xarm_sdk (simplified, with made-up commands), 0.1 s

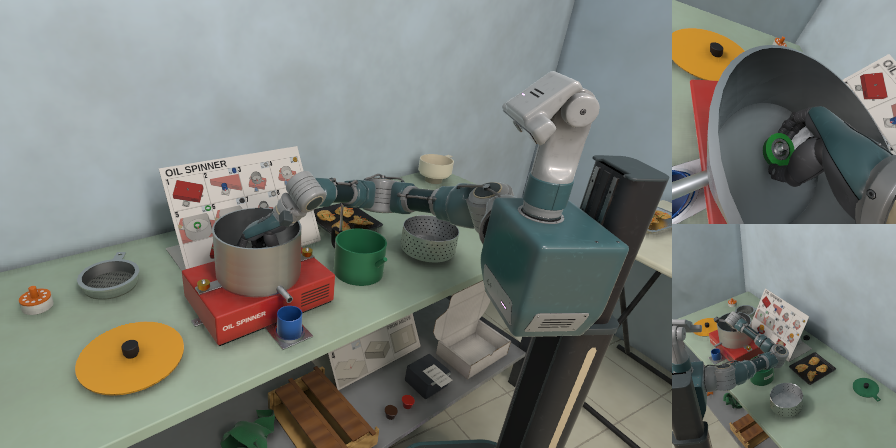R 590 -214 885, 2 6 -100, 97 -25 0, 47, tips 15 16 124, 24 78 125, 6 78 125, -10 43 56, -22 42 51. Base. Camera 517 715 1488, -10 -88 -46, -99 8 6
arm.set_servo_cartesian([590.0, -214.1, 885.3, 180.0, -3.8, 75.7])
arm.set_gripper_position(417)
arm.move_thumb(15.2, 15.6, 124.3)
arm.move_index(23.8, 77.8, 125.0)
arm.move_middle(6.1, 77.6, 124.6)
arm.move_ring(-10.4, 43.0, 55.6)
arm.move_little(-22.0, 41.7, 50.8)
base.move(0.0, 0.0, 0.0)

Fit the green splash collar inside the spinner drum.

arm.set_servo_cartesian([590.1, -213.9, 884.9, 180.0, -3.8, 75.7])
arm.set_gripper_position(463)
arm.move_thumb(15.1, 12.5, 124.4)
arm.move_index(23.9, 80.9, 125.2)
arm.move_middle(6.0, 80.6, 125.0)
arm.move_ring(-10.7, 43.4, 55.4)
arm.move_little(-21.6, 41.7, 50.8)
base.move(0.1, 0.0, 0.0)
